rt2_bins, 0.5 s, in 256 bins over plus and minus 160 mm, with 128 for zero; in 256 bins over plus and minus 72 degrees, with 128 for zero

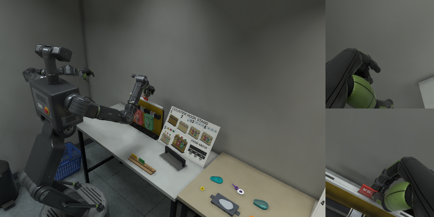R 647 -155 1073, 5 22 -97, 100 0 6, 0, tips 15 41 124, 23 54 125, 6 53 125, -10 42 56, -22 42 51. L 474 328 1123, 50 7 -86, -86 -12 -50, 38, tips 15 -10 124, 15 -83 126, 6 -44 74, -10 -41 66, -21 -39 59. Base. Camera -525 -1249 1829, 69 55 -47, 64 -77 5

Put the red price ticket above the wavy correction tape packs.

0 128 128 120 128 128 128 255 126 127 129 128 128 128 128 128 128 127 129 128 128 128 128 128 128 128 128 128 128 154 128 128 128 128 128 128 128 128 128 128 128 128 128 128 128 128 128 128
